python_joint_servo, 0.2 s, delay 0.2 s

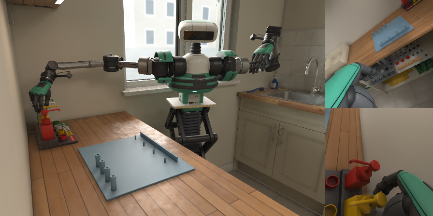R joints 85 116 -87 56 121 -57 -53, 172 -831 155, -2 -12 -99, 96 -28 1, 26, tips 14 26 124, 24 68 125, 5 67 124, -10 42 57, -22 42 51. L joints 107 91 -64 129 128 -84 -15, 298 236 337, 0 0 -100, -46 89 0, 96, tips 15 12 123, 21 -106 124, 4 -106 125, -13 -107 122, -28 -104 102. Torso joints 298. Base. Camera 1299 -505 438, -94 22 -26, 23 97 0
right.servo_j([1.482, 2.026, -1.517, 0.986, 2.112, -1.003, -0.932])
right.gripper.move(0.026)
right.move_thumb(0.014, 0.026, 0.124)
right.move_index(0.024, 0.068, 0.125)
right.move_middle(0.005, 0.067, 0.124)
right.move_ring(-0.010, 0.042, 0.057)
right.move_little(-0.022, 0.042, 0.051)
left.servo_j([1.871, 1.588, -1.111, 2.246, 2.227, -1.470, -0.264])
left.gripper.move(0.096)
left.move_thumb(0.015, 0.012, 0.123)
left.move_index(0.021, -0.106, 0.124)
left.move_middle(0.004, -0.106, 0.125)
left.move_ring(-0.013, -0.107, 0.122)
left.move_little(-0.028, -0.104, 0.102)
torso.move(0.298)
base.move(0.000, 0.000, 0.000)

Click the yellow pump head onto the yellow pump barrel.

right.servo_j([1.456, 2.029, -1.455, 0.983, 2.091, -1.038, -0.915])
right.gripper.move(0.042)
right.move_thumb(0.014, 0.019, 0.124)
right.move_index(0.024, 0.076, 0.126)
right.move_middle(0.006, 0.075, 0.125)
right.move_ring(-0.010, 0.039, 0.064)
right.move_little(-0.021, 0.040, 0.057)
left.servo_j([1.870, 1.589, -1.111, 2.246, 2.227, -1.470, -0.265])
